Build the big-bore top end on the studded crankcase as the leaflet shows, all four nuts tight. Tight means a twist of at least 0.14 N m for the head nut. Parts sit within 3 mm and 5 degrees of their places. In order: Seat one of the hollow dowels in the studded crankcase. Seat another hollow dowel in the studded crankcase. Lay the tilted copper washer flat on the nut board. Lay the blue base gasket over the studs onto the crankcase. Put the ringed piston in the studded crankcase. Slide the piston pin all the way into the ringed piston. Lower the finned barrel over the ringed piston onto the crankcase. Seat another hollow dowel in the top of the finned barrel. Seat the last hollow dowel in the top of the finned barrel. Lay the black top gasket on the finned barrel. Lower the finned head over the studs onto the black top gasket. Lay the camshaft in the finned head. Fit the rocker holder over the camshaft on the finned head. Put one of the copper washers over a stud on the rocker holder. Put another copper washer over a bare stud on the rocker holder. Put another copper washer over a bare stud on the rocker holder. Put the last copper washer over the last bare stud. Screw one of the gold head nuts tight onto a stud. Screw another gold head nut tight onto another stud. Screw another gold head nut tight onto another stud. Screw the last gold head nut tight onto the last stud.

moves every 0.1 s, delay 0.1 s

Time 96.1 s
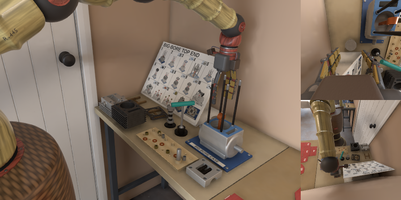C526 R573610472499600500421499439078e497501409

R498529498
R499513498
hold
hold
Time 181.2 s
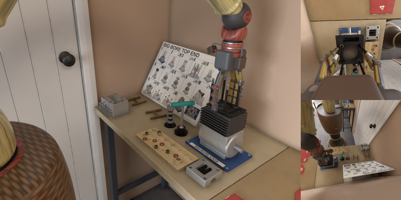C526 R564595434499600496419497442083e489468389

R499498500503500499500
hold
hold
hold
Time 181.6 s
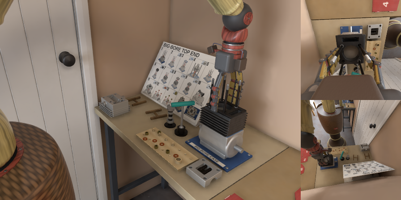C526 R564595434499600500419499442083e489467388

R499499500501500500510
hold
R498498499
hold
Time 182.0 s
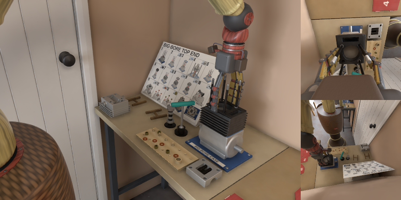C526 R564595434499600501419500442083e489468387

hold
R499498500
hold
hold
R498486500
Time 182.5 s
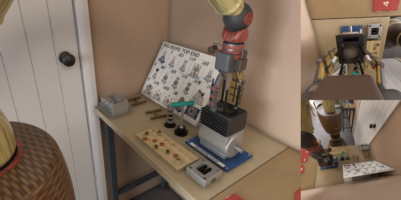C526 R564595434499600501419500442093e489467387

R498471500
R499454500
R496445500500500500526
R488445506499497500500
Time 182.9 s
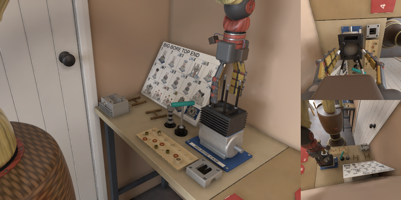C526 R564584434500600501419500442093e486462385

R477454515499494500500
R462473527500489500500
R449490536500484501500
R443499538499481501500
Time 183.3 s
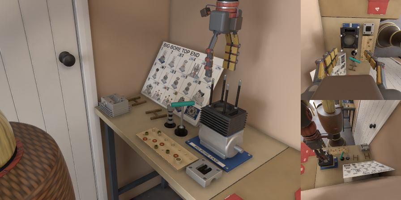C526 R555566440500600501424501434096e476452385

R444499539500481500500
R444499538500481500500
R443498537500481501500
R443498537500482501500
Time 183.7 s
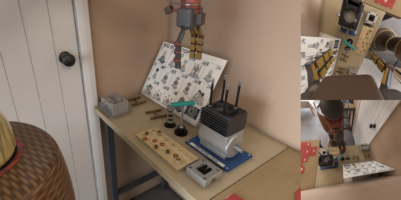C526 R528566460501600499449500414119e461448393

R445498538501482501500
R445499538501481501500
R445499538501481501500
R445499538501482501500
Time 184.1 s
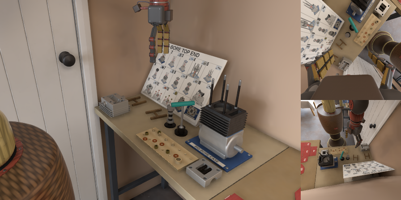C526 R507566475500600499472499404119e453447398

R445499537500482501500
R445500537500481501500
R446502537501481501500
R449512535501482501500
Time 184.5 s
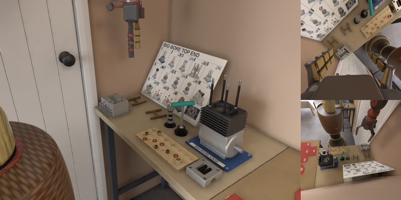C526 R482566492500600499500499400119e443449406

R454526531501482501500
R466544523501481501500
R479556514501481501500
R492563506501482501500
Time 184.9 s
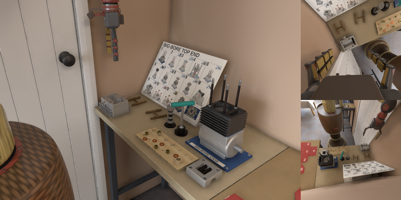C526 R462577505500600499529499404119e437457417

R499565501502482500500
R501564498502483500500
R501557497501484500500
R501545498501490500500
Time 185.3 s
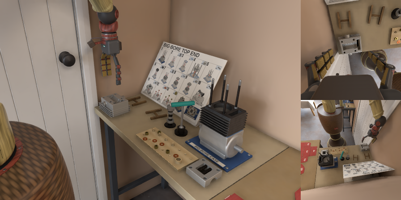C526 R460609507500600499556499417119e438474429

R501532498501496500500
R501515498
R501503498
R501497499501500500500
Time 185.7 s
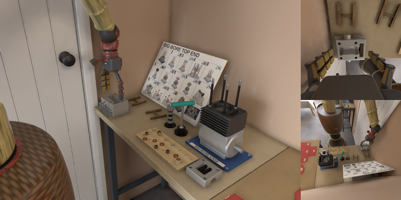C526 R460621507500600499562499421119e439480432

R501498499
R501500500
R502505500501500500500
R502510500
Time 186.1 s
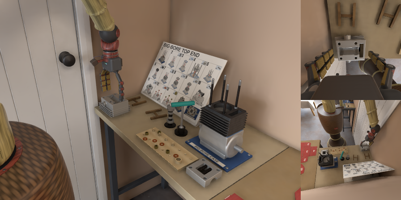C526 R460621507500600500562500421119e440480432

R501513499
R500514498
R500513498
R500511499
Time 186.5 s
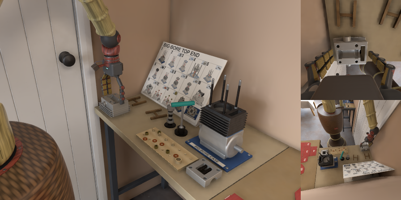C526 R461627508500600500562500421119e440484434

R500507498
hold
hold
R500497499500500500480
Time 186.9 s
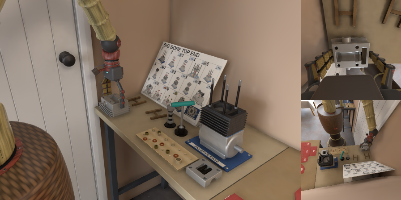C526 R461631507500600500562500421119e441486435

hold
hold
hold
hold
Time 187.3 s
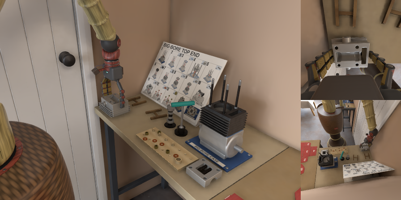C526 R461630508500600500562500421116e441486435

hold
hold
hold
hold
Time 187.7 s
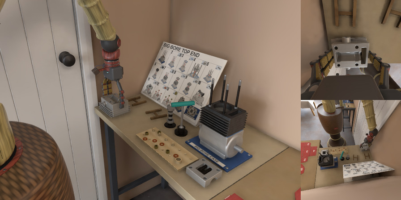C526 R461630507500600500562500421108e441486435

hold
R500486499
R500472499
R501452501
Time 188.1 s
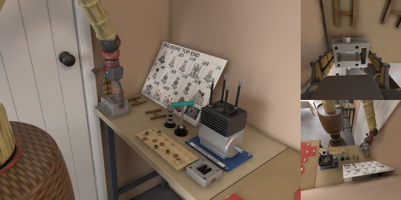C526 R460629507500600499562499421107e440483434

R501434499
R501426499
R501426500
R501428500
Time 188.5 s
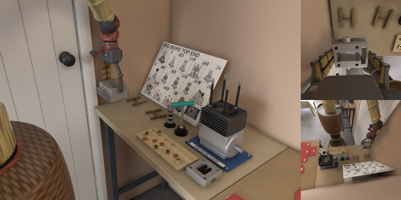C526 R461603507500600500562500421107e438467425

R501428500501501500500
R503427498501501500500
R508428494
R520435486
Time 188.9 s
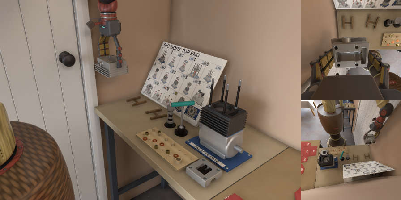C526 R461579507500600500561500421107e436457417

R533446477
R545463468500501500500
R552478464
R554489462500501500500
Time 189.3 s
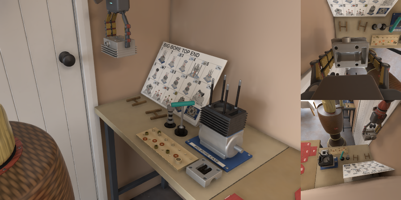C526 R477557496500600500561500420107e441446403

R554493461
R554494460500501499500
R554493460
R555494460
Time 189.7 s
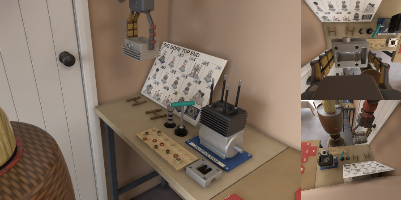C526 R500557479500600500560500420107e450444395

R555494461
R555494461
R555494461500501499500
R555494460
